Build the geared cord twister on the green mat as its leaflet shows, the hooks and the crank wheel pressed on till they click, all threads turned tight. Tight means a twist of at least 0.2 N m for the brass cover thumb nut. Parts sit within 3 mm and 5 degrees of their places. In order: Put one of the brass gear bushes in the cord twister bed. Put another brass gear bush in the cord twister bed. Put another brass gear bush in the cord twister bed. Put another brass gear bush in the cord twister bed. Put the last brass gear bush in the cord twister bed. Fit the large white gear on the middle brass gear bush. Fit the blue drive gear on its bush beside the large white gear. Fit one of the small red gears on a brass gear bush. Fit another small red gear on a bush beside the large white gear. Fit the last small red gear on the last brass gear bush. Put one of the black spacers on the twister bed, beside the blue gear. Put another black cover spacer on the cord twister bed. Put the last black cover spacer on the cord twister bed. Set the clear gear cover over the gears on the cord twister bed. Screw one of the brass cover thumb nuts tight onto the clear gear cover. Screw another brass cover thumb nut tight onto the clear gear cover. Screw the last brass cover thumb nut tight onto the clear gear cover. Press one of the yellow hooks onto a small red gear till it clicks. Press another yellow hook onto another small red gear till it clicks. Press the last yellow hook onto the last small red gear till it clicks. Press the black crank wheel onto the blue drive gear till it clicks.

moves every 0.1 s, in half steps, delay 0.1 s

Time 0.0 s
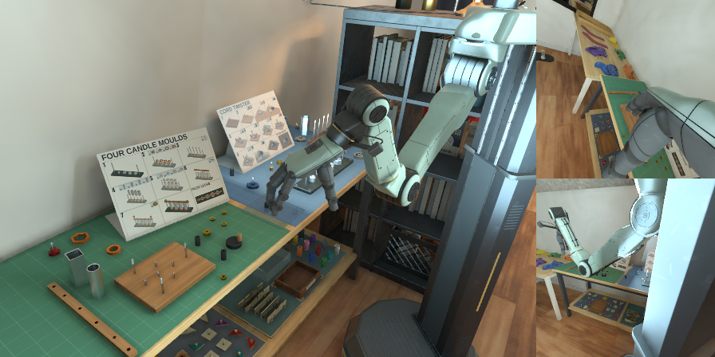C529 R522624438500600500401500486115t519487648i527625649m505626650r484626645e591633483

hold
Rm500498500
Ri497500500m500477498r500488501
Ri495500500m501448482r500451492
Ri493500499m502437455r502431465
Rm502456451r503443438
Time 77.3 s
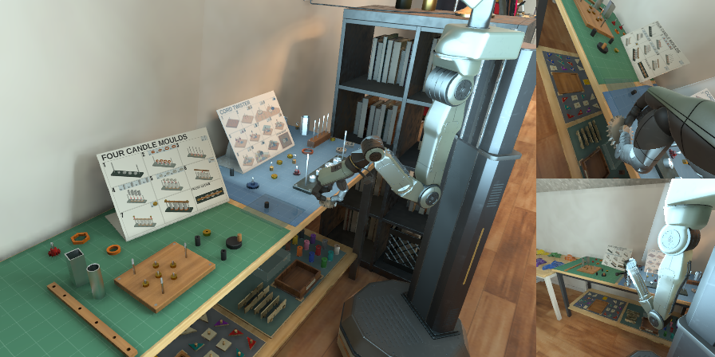C529 R560691554501598519401499511004t522538628i524570631m508554576r487552567e651687569

R528502477
R509502490498498499500
Rt501506498i501494497m500500499
Rt501504499i501496498
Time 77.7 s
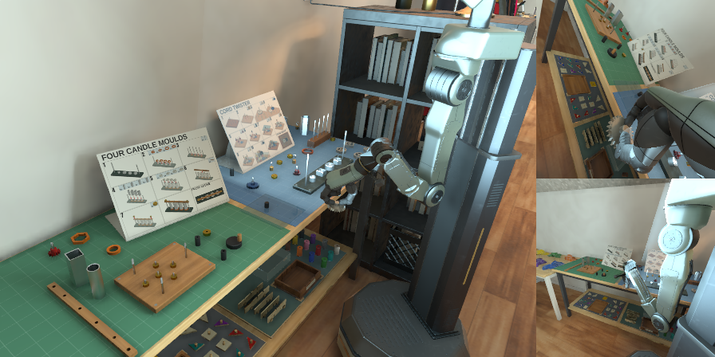C529 R565691549500598518400499507004t522538628i524570631m508554576r487552567e655687572

Rt501503499m500499501r500499501
Rm500499502 B500500501
Rr500499502 B500500504
Ri500497499m500500502 B500500508
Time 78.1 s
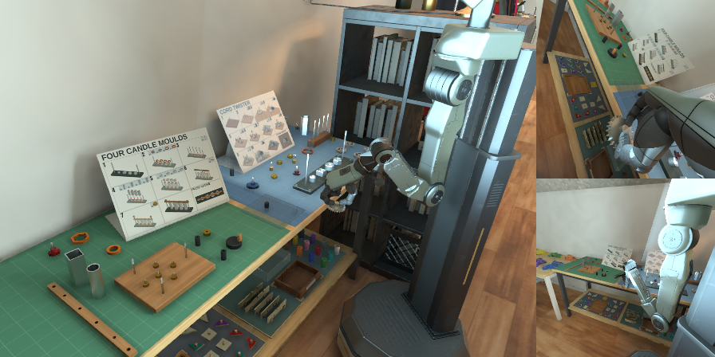C529 R565691549501598518400499507005t523538629i525570631m508553577r487551568e655687571

B501500513
B501500517
B501500520
B501500524
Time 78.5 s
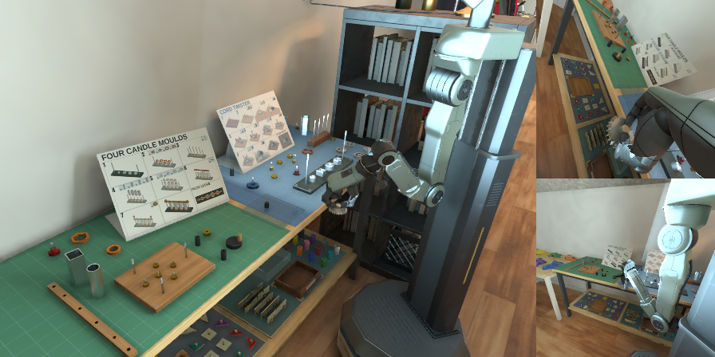C529 R566691545500598518400499502005t523538629i524570631m508553579r487551570e655687571

B501500528
R501500498 B501500532
B502500536
B502500539
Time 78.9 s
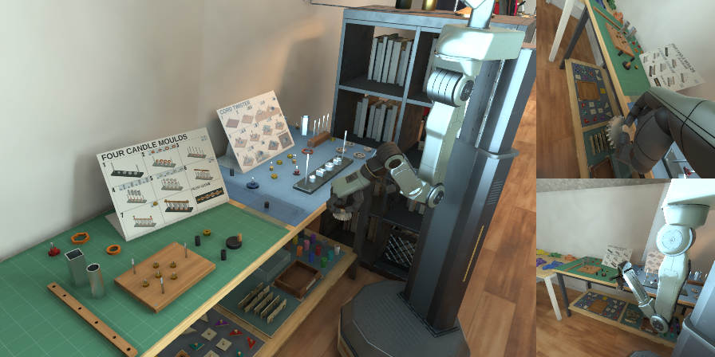C529 R568691535498598518400499493005t523538629i524570631m508553579r487551570e655687570

B502500542
B502500545
B502500549
B502500551
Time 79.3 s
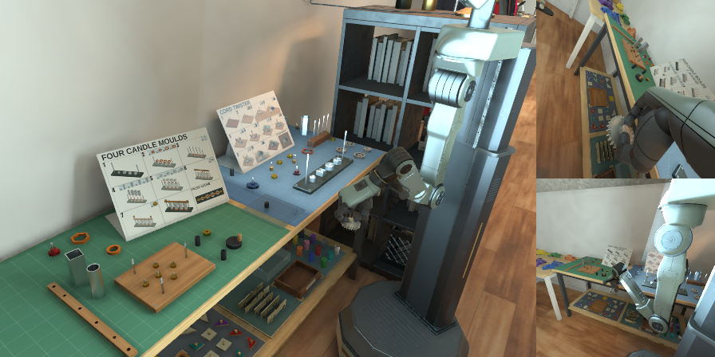C529 R574691521496598518402499480005t523538629i524570631m508553579r487551570e654687567

B502500554
B503500557
B503500559
B502500561
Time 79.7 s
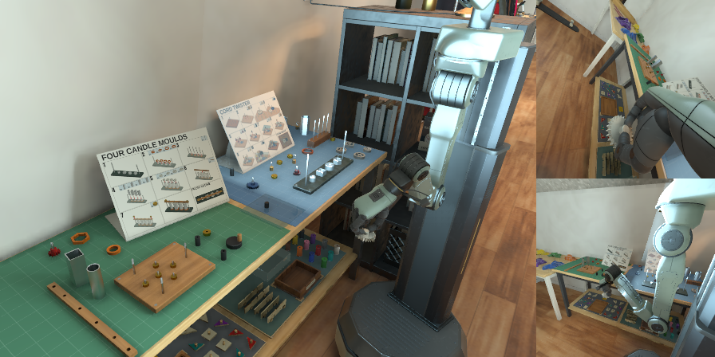C529 R583691505493598517407499463005t523538629i524570631m508553579r487551570e654687565

B502500563
R502498501 B503500565
B503500566
B503500567
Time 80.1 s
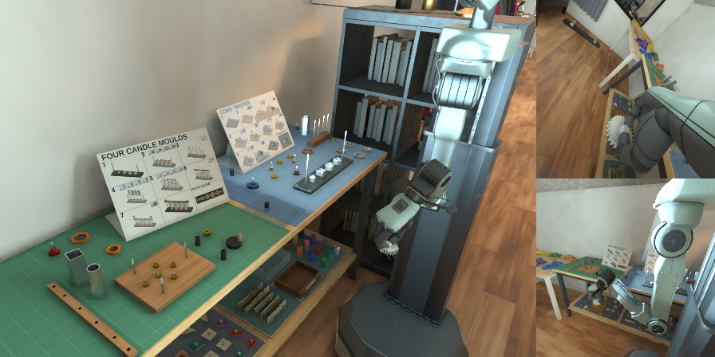C529 R597691489490598515416499446005t523538629i524570631m508553579r487551570e655687562

B503500568
B503500569
B503500570
B503500570
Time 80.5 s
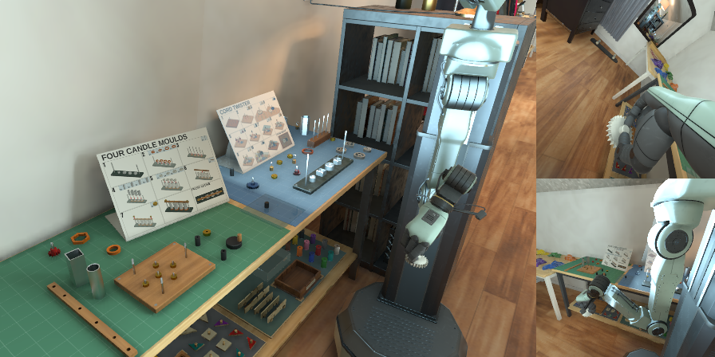C529 R615691475487598512430499429005t523538629i524570631m508553579r487551570e657687558

B503500570
B503500570
B503500570
B504500569
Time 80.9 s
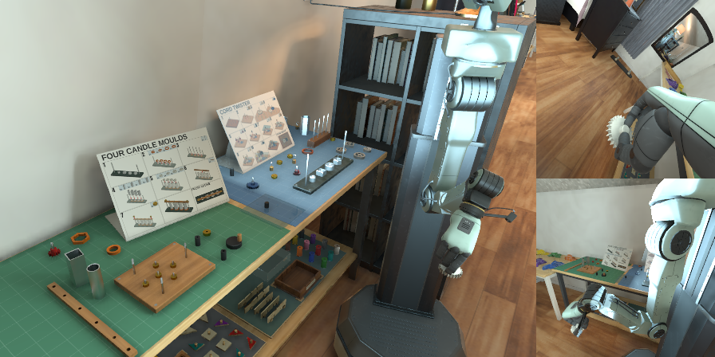C529 R636691465484598509447499415005t523538629i524570631m508553579r487551570e659687556

B504500568
B503500567
B502500565
B503500564
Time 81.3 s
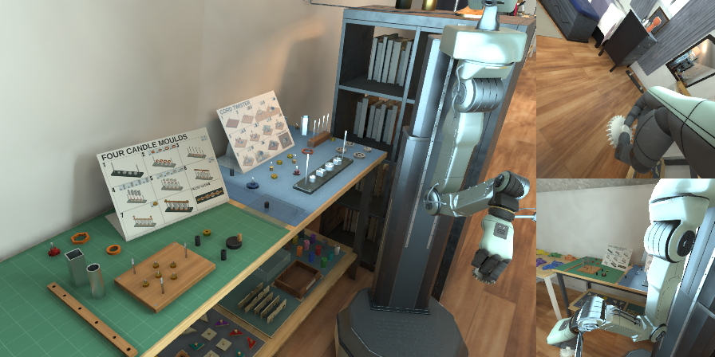C529 R658691460483598506466499406005t523538629i524570631m508553579r487551570e661687553

B503500563
B503500560
B503500558
B502500556
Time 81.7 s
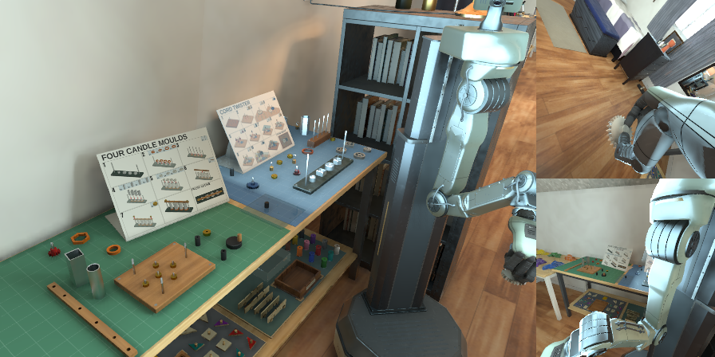C529 R679691460482598502484499401005t523538629i524570631m508553579r487551570e664687552

B502500553
B502500550
B502500547
B502500544
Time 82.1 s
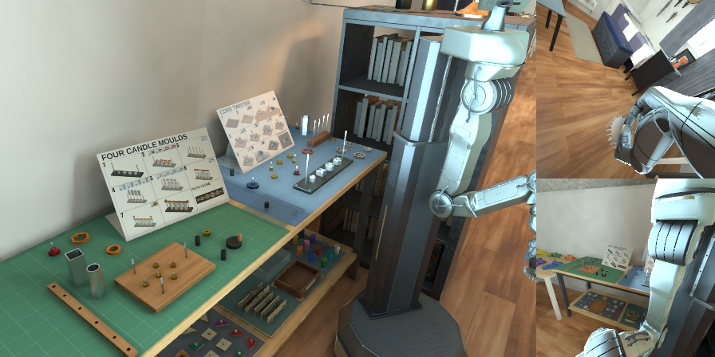C529 R696691463482598499501499400005t523538629i524570631m508553579r487551570e667687551

B502500541
Rt499504499i501496498 B502500538
B502500534
B502500530
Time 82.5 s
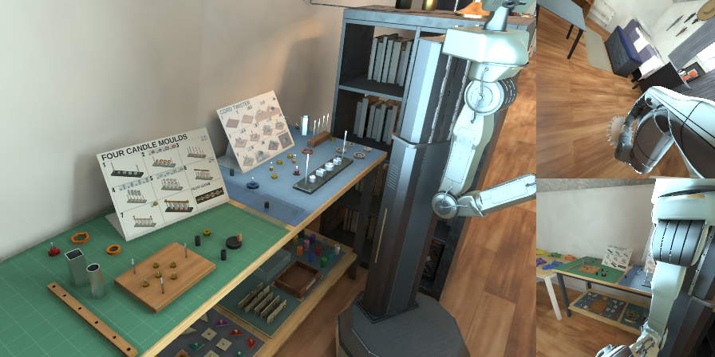C529 R709691467482598497513499401005t522538629i524570631m508553579r487551570e669687550

B501500527
R498500499 B501500523
B501500519
B501500515
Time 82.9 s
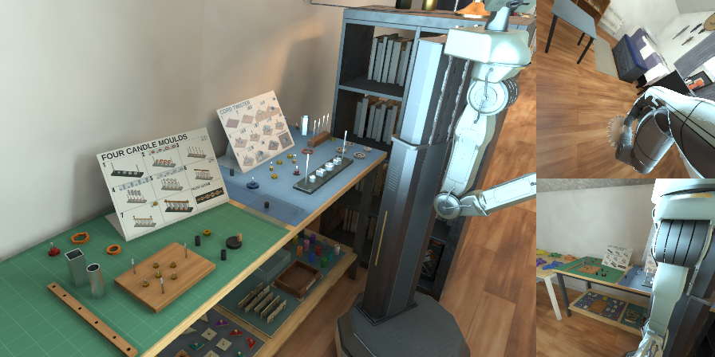C529 R716691470482598496521499402005t521538629i524570631m508553579r487551570e670687550

B500500511
B500500507
hold
B501500499
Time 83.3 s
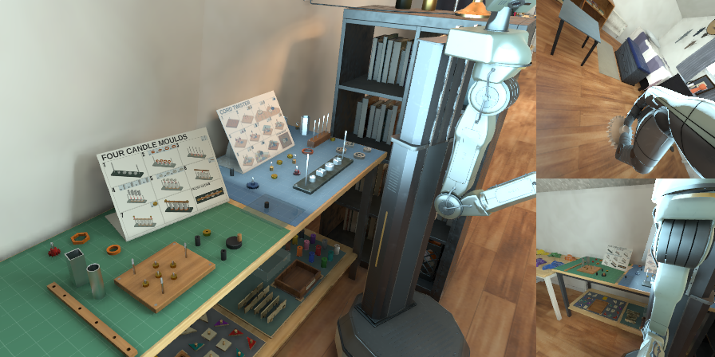C529 R719691471483598495524499403005t521538629i524570631m508553579r487551570e671687550

B503500495
B505500492
B507500489
B510500485
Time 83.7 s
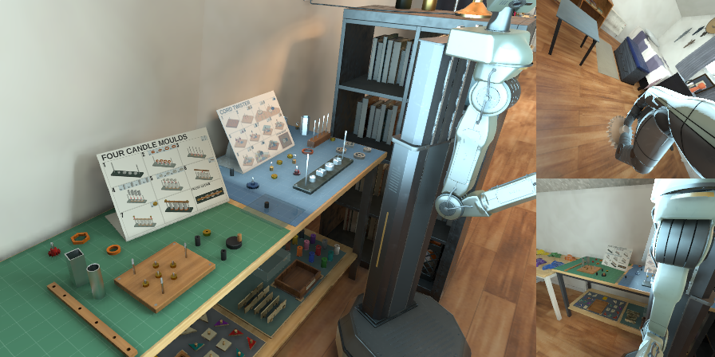C529 R719691469483598495522499403005t521538629i524570631m508553579r487551570e671687549

B512500482
B514500480
R499500498 B516500477
Rt501504498 B518500474
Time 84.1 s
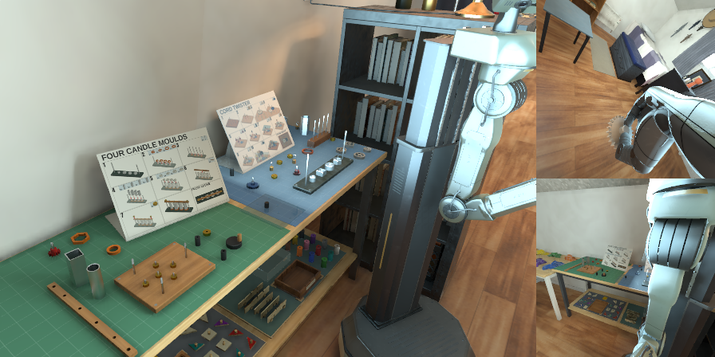C529 R716691461482598496517499401005t521538629i524570631m508553579r487551570e673687545

B519500470
R500500500 B521499467
B524499465
B526499464
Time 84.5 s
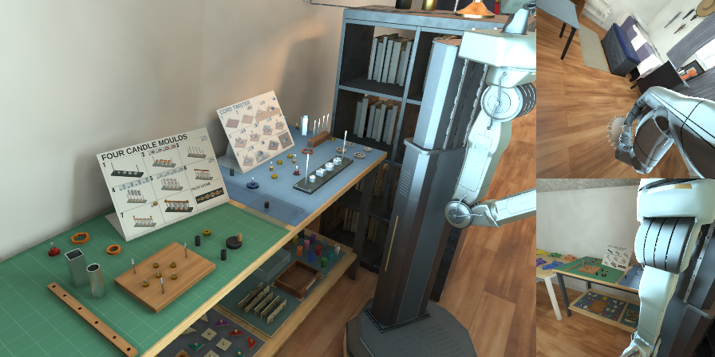C529 R710691449482598498507499400005t522538629i524570631m508553579r487551570e675687536

B527499460
B529499457
B531499455
B533499452
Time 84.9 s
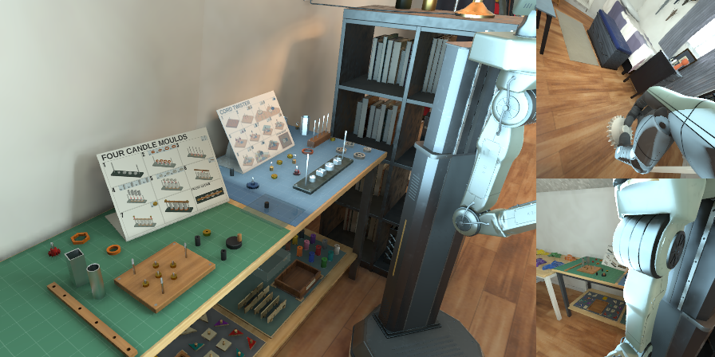C529 R701691433482598500495499400005t522538629i524570631m508553579r487551570e677687524

B534498449
B536498447
R498500499 B537498447
B538498445
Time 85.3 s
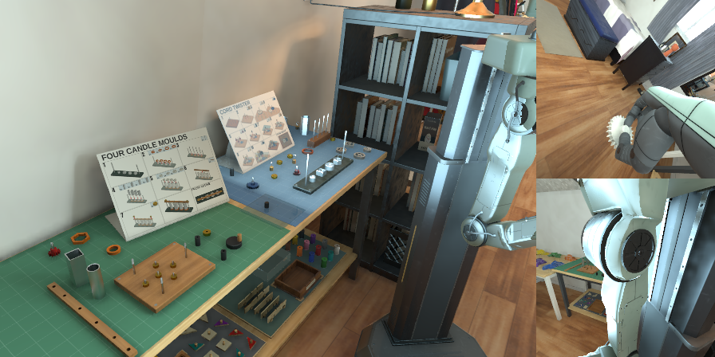C529 R686691415482598503479499402005t522538629i524570631m508553579r487551570e678687509

B539498442
B541498440
B542497438
B543497437
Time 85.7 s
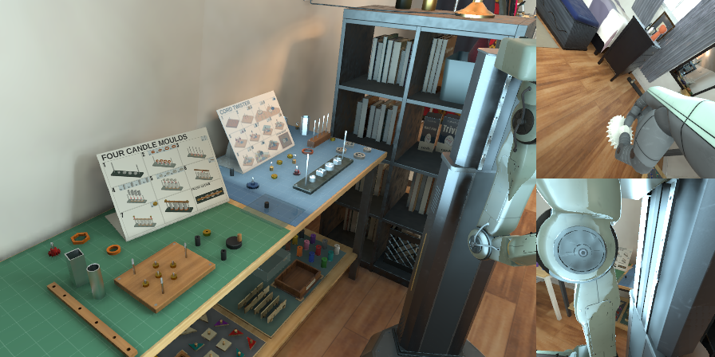C529 R666691397483598506461499408005t522538629i524570631m508553579r487551570e675687492

B544497438
B545497436
B546497434
B546497433
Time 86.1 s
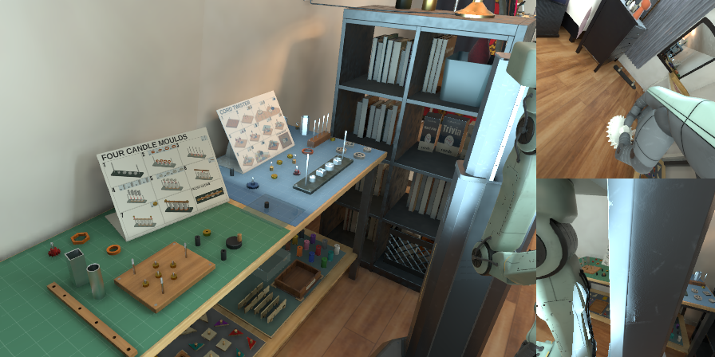C529 R641691382485598510443499418005t522538629i524570631m508553579r487551570e669687473

B547497432
B547497431
B547497431
B548496430
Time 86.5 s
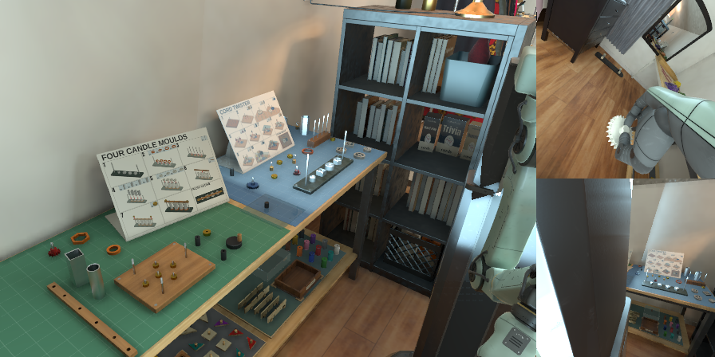C529 R611691372487598513427499432005t522538629i524570631m508553579r487551570e658687455

B548496430
B548496431
Rt502504498 B548496431
B548496431
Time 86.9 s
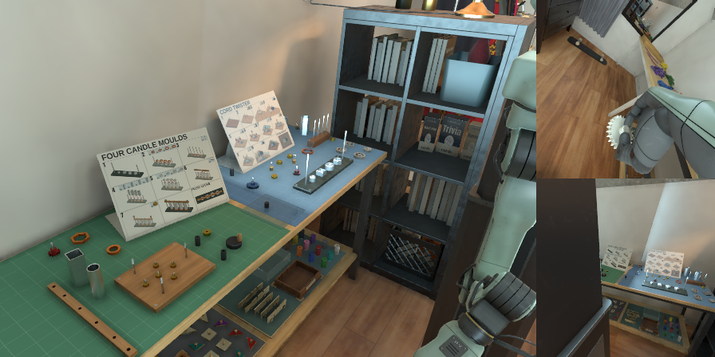C529 R579691369491598515413499450005t522538629i524570631m508553579r487551570e644687440

B548496432
B548496432
B547497433
B546497434
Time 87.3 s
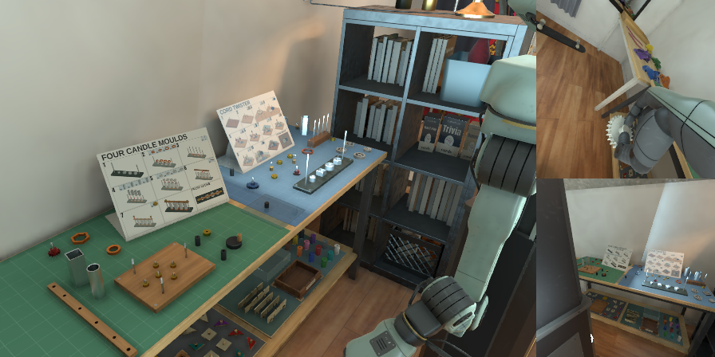C529 R547691373494598517405500470005t523538629i524570631m508553579r487551570e626687428

B546496433
B546496434
B544497437
B543497439
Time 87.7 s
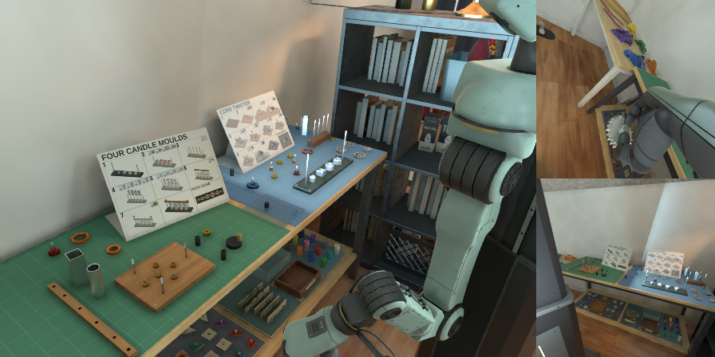C529 R518691383498598518400500491005t523538629i524570631m508553579r487551570e606687420

B543497439
B542497441
B540497444
B539497446
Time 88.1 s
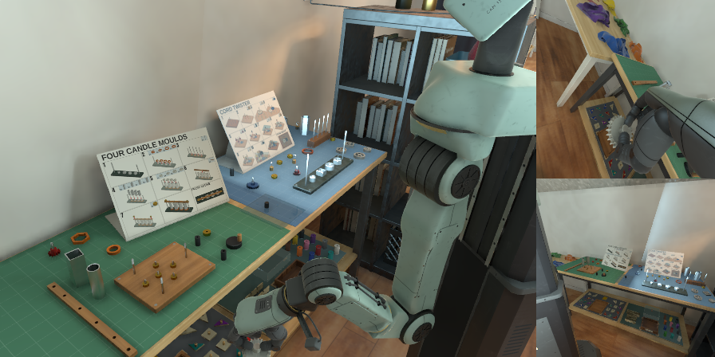C529 R494691399501598518401500511005t523538629i524570631m508553579r487551570e587687417

B538498448
B536498451
B535498452
B533498454
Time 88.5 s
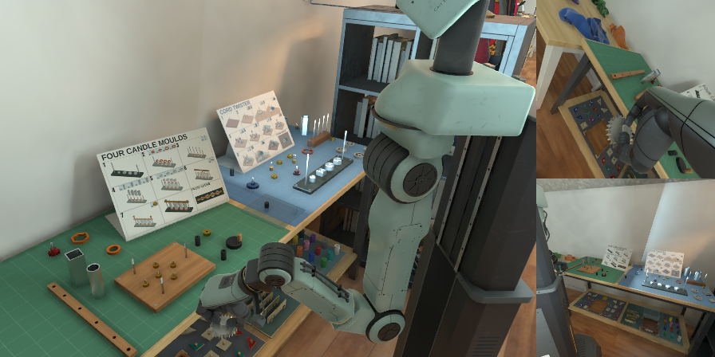C529 R475691415505598517404500528005t523538629i524570631m508553579r487551570e570687417

B532498457
B530498460
B528499463
B527499466
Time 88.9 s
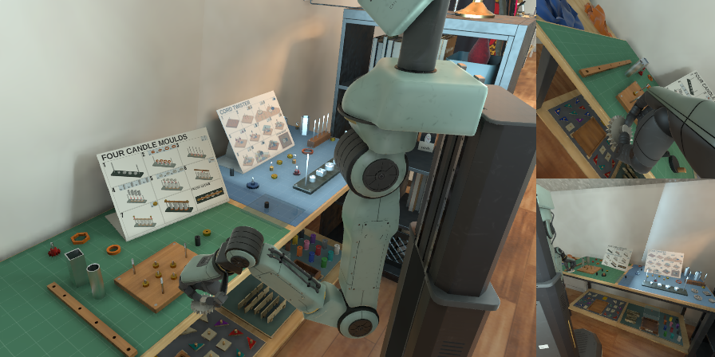C529 R462691432507598516409500542005t523538629i524570631m508553579r487551570e556687420

B525499467
B523499470
B521499472
B520499475
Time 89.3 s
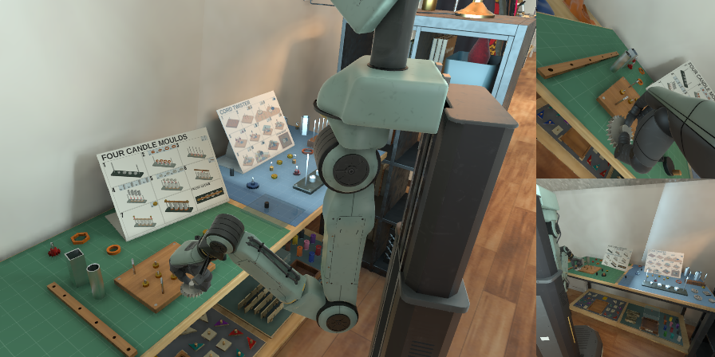C529 R453691446509598516414500552005t523538629i524570631m508553579r487551570e545687424

B517500478
B515500481
R501498498 B513500481
B511500483
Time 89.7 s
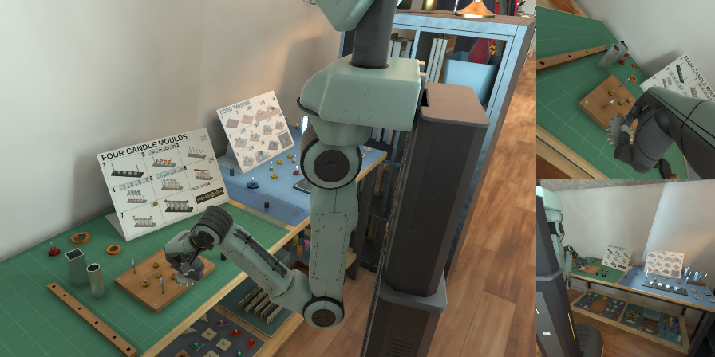C529 R448691455510598515418500558005t523538629i524570631m508553579r487551570e538687427

R501500498 B509500486
Rt499504498 B507500488
B505500491
hold
